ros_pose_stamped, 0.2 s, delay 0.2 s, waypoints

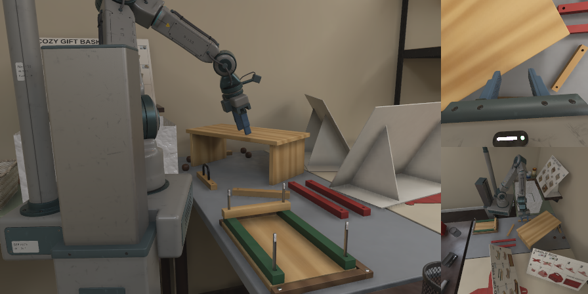R 390 -286 182, 21 -27 -94, -93 -35 -11, 49. Base. Camera -739 -210 350, 98 0 -20, 0 -100 -2
pose: {position: {x: 0.3901, y: -0.2864, z: 0.1819}, orientation: {x: 0.803, y: -0.569, z: 0.168, w: 0.049}}
gripper: {position: 0.0489}
base: {forward: 0.0000, left: 0.0000, turn_left: 0.000}

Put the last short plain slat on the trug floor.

pose: {position: {x: 0.4916, y: -0.3017, z: 0.1933}, orientation: {x: 0.859, y: -0.471, z: 0.194, w: 0.044}}
base: {forward: 0.0003, left: 0.0000, turn_left: 0.000}
